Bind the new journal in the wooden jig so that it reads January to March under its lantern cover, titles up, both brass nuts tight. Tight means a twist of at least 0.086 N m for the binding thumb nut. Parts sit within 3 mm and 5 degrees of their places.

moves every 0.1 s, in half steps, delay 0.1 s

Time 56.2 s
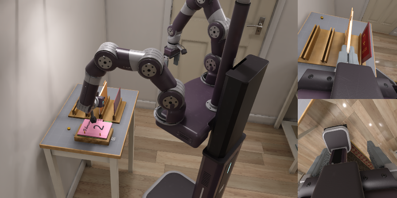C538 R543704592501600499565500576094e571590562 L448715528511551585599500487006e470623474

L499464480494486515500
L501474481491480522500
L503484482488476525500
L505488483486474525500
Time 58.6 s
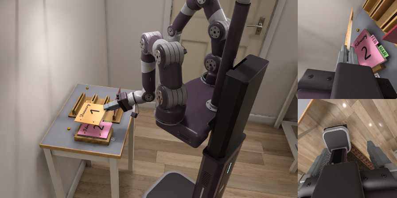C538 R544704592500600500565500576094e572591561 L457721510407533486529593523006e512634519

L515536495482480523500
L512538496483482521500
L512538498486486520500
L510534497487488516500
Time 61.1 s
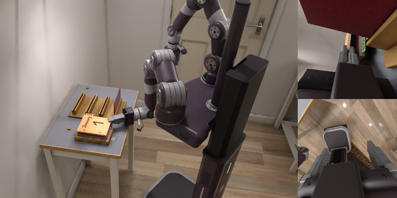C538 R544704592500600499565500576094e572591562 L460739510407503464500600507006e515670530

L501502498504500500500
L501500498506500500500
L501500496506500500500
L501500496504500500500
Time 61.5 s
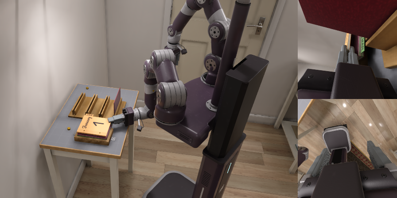C538 R544704592500600499565500576094e572591562 L460740510407504464500599511006e516669530

L499500497504500500500
L499500497504500500500
hold
hold
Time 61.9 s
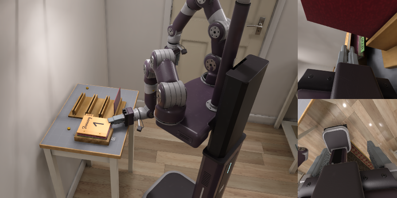C538 R544704592500600499565500576094e572591562 L460740509407506464501599513006e515669529

L501498498500500500510
L501498498500500500506
hold
hold
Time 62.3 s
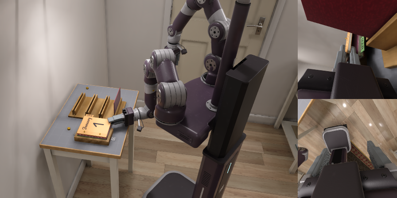C538 R544704592500600499565500576094e572591562 L460740509407506464501599513012e515669529

L503498499
L519498501
L537498504
L547498506
L548494504
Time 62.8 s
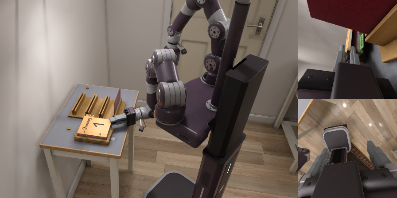C538 R544704592501600499565500576094e572591561 L465740510407506464501599513012e522669531

L542486502501500496500
L533476498504502491521
L520466493507504483500
L507460488510506476500
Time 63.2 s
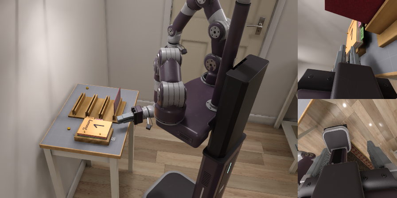C538 R544704592500600499565500576094e571591562 L473737511407511466506599515033e528660531

L494460487514510469500
L484462485515512467500
L480466490515514467500
L480472496515516467500
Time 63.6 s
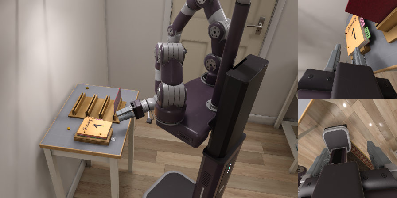C538 R544704592500600499565500576094e571591562 L472729509409534476529593522033e524638524

L480476501517516468500
L480480503519518469500
L483484506518518471500e463432425
L486486509520520471500e469440421
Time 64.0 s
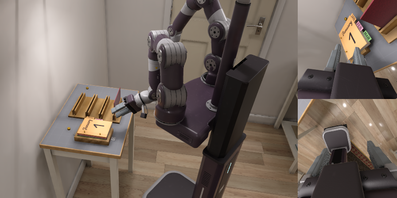C538 R544704592500600499565500576094e571591562 L467725509418557493553580528033e515622511

L486488514521522474500
L488490515521522474500
Re501500498 L490492515521522474500e470464439
Re501500496 L492492516523524475500e464470449
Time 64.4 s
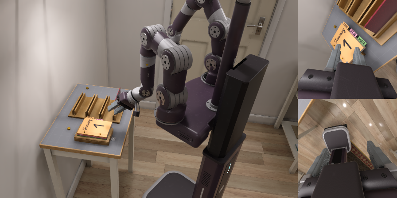C538 R544704592500600499565500576094e571590562 L465723512431571513571564529033e509613496

Re501500496 L493494517524524477500e459478458
Re501500496 L496496516524524477500e455486463
Re501500496 L498496516526524478500e455492463
L500496517526526478500
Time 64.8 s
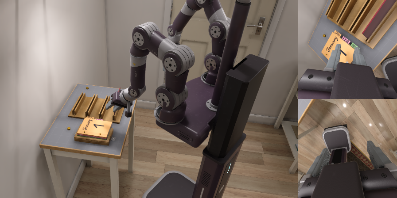C538 R544704592500600499565500576094e572591561 L464722515448578536585546525033e501609488

L502498516526526478500
L503498514525526480500
L505496515527526481500
L506496513528524479500
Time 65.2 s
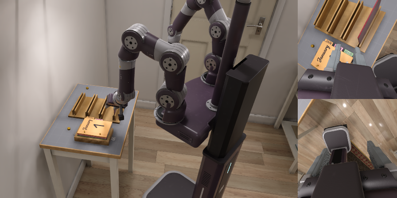C538 R544704592500600499565500576094e572591561 L464721518468576557595528515033e490610481

L506496511530524479500
L506496511529526481500
L507496509526524482500
L508496507524522484500
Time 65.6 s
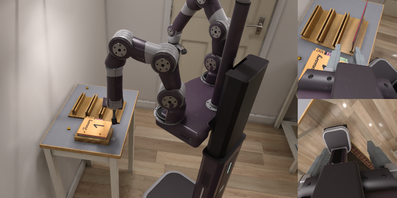C538 R543704592500600499565500576094e572591561 L465721521490566575599513502033e479616475

L509496506521518485500
L509494504518516488500
L507496503514514491500
L505496504512510492500
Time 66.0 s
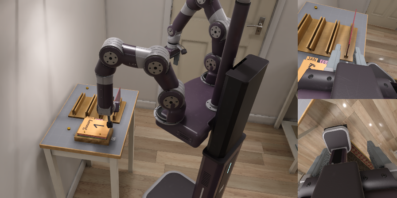C538 R543704592500600500565500576094e572591561 L466720522506555583600503491033e473621472

L504498506509508493500
L502498505
L501498503503502499500
hold
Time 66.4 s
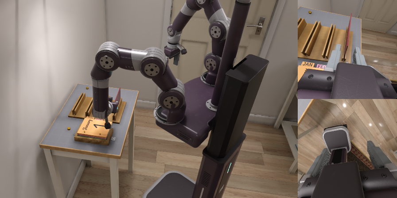C538 R543704592501600500565500576094e572591561 L466720523512550586599499486033e471624472

hold
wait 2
L504498501
hold
hold
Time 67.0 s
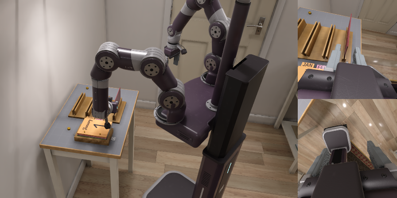C538 R543704592501600500565500576094e572591561 L466720523513550586599499486033e471624472

hold
L506510517500500500495
L509520536
L510524540
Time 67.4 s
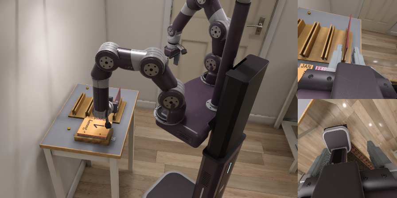C538 R543704592501600500565500576094e572591561 L467722527513550586599499486028e470626475

L508520535
L506512524
L504506512
L504502506
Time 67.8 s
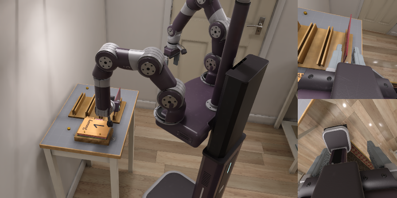C538 R543704592501600500565500576094e572591561 L468725532513550586599499486028e470629480

hold
hold
L501498498500500500472
hold
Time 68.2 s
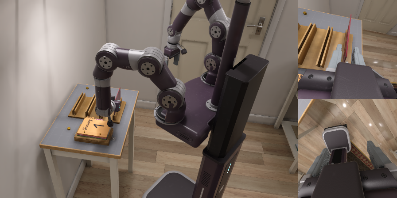C538 R543704592501600500565500576094e572591561 L468726533513550586599499486010e470629480

hold
hold
L503496499
L502478490
L499458480
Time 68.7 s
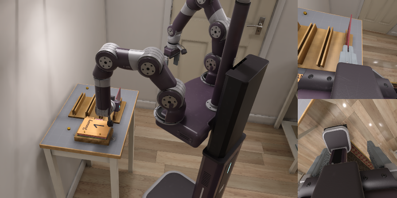C538 R543704592501600499565500576094e572591561 L468724532513550586599499486002e470627480

L499446476
L498444473
L495446474499498504500
L492450476497494507500
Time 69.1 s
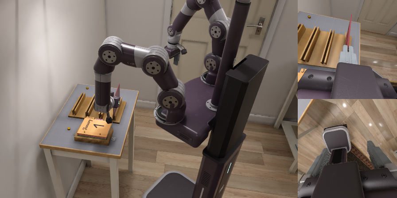C538 R543704592501600499565500576094e572591561 L467713526511551585599500487002e475617474

L487460478492486514500
L483472478490480520500
L481482477487476523500
L477486478484476524500
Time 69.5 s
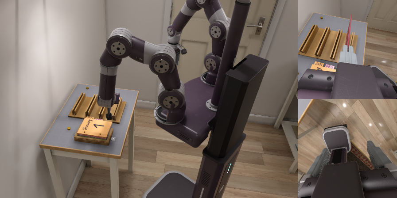C538 R543704592501600500565500576094e572591561 L464707522493557582599512500002e484608472

L474490479482476525500
L474494479482474525500
L474498479482474525500
L474500479482474525500
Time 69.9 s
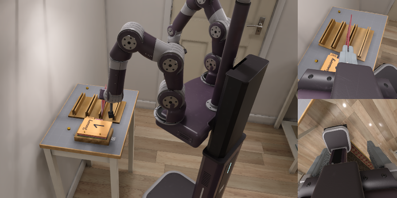C538 R543704592501600500565500576094e572591561 L458706517469564571594530515002e493603473

L475504482482474525500
L477506482480474522500
L478510485480474522500e522508526
L480512486480474524500e511512532
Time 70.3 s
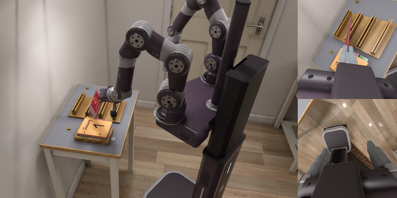C538 R544704592501600500565500576094e572591561 L453708514446565554584548526002e499604477

Re497498501 L482516484480474524500e505520541
L486518486478474523500
L487518489478474523500
L491522490480476524500
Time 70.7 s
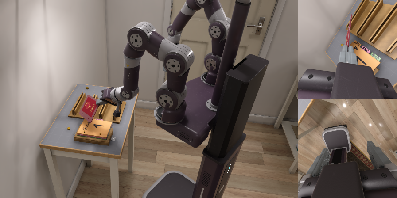C538 R544704592501600500565500576094e571590562 L449712511428561533569565531002e500609486

L497524492480476524500
L500526494480474524500
L504526495480474524500
L508528497479476526500
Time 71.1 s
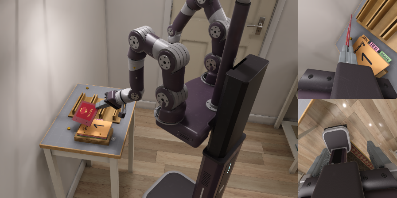C538 R544704592500600500565500576094e572590562 L448717510415551510551580531002e501620501

L513530499479476526500
L517532500481476527500
L521532502482476525500
L525532503482476525500
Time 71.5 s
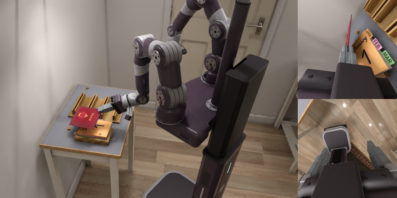C538 R544704592500600500565500576094e572590562 L450724510407534488530592525002e505636516

L526532504484478524500
L527530502485482522500
L526526504488486519500
L525524503490486515500
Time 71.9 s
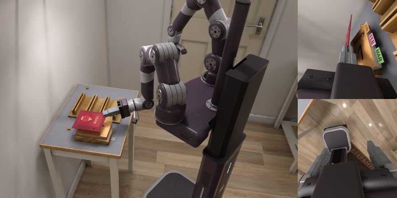C538 R544704592500600500565500576094e572590561 L456730511405516472512598518002e512653526

L520522504491488512500
L516520502494492510500
L513516501495494507500
L509512499499496504500
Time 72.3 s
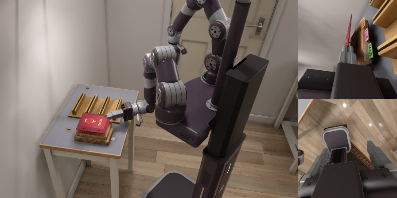C538 R544704592500600500565500576094e572590562 L459735512407507464503599513002e515663529

L505506498499498502500
hold
L501498498
hold
hold
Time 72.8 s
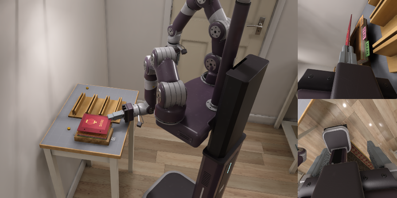C538 R544704592500600499565500576094e572590562 L460736512407507464502599513002e516664529

hold
hold
L499500497499500502500
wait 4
L501502498
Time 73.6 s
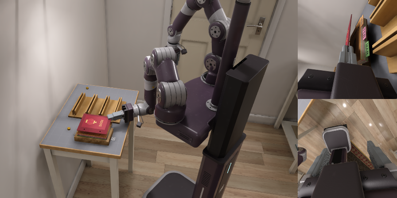C538 R544704592500600499565500576094e572590562 L460736512407506464501599512002e515665529

L501506498
L501508498500502500500
L501506498
L501506496
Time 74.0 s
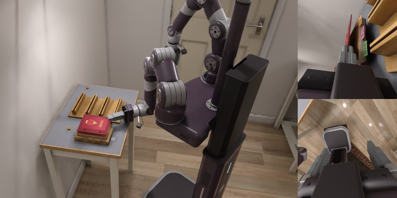C538 R544704592500600499565500576094e572590562 L460737512407506464502599512002e515666529

L501506496
L501504498
L501502498503500499500
L501500498504500500500
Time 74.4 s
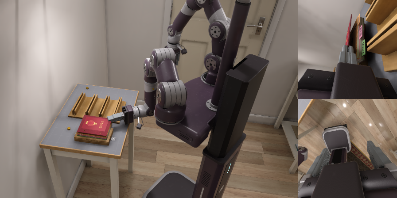C538 R544704592500600499565500576094e572590562 L460739512407506464502599513002e516667529

L501500498504500500500
hold
hold
hold
R504500478 L501498498502500501510
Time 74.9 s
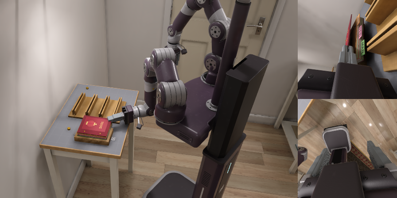C538 R544704592500600499565500576094e572591562 L460739512407507464502599514002e515667529

R508502458 L503498499502500501507
R510502448 L518498498
R512502449 L533498498
R509502456 L543498500
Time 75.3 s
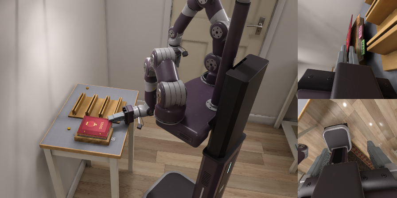C538 R545705584500600500565500576094e573589557 L462739512407507464502599515007e519666530

R508502464 L545496501
R504502474 L538486498
R503500482 L528474489500500500507
R502498490 L516454476
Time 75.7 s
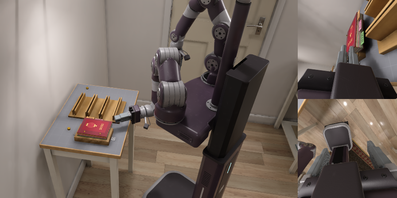C538 R546706578501600500565500576094e574588554 L470737512407507465502599515007e526664531

L502438462
L481430450
L461428440
L445434437
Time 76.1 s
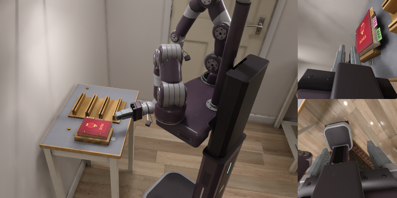C538 R547706577500600499565500576094e574588554 L469724504407508465503599515014e522650527

L437442441
L438448445
L446452451
L455454456
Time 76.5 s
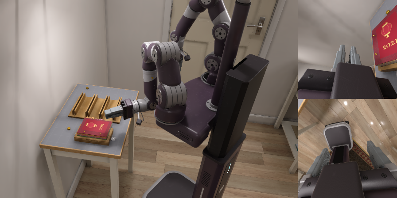C538 R546706577500600499565500576094e574588554 L456713492407508465503599515014e507640518

L463460462
L471466469
L480470475
L488476482
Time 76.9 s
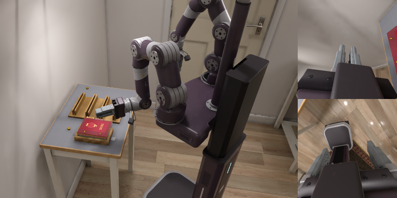C538 R546706577500600499565500576094e574588554 L449705485407508465503599515014e499633511

L492484488
L497492492
hold
hold
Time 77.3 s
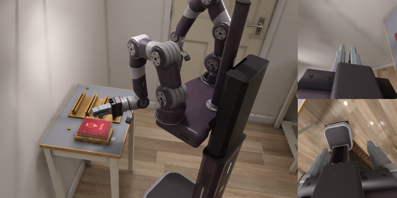C538 R546706577500600500565500576094e574588554 L447703483407508465502599515014e498631509

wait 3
R501498496
hold
hold
R503498499
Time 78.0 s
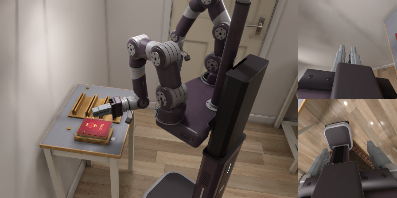C538 R546705577500600500565500576094e574588554 L447703483407508465502599515014e498631509

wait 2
B501500505
B503499515
B506498527
B509497538
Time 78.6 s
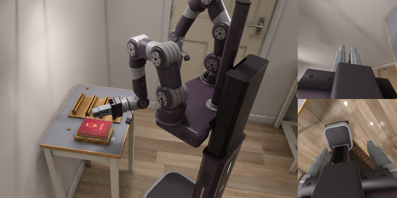C538 R544705576500600500563500578094e571588555 L448703480408507462502599515014e497631507

B511497548
B513497557
B515497565
B516496572
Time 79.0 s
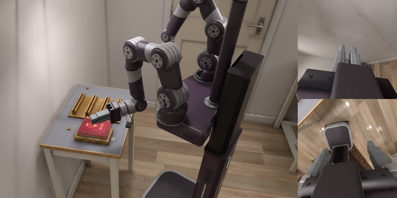C538 R529705575501600500551500586094e558588558 L448703466414507449499599515014e492631499

B517495577
B518495580
B519496582
B519496582
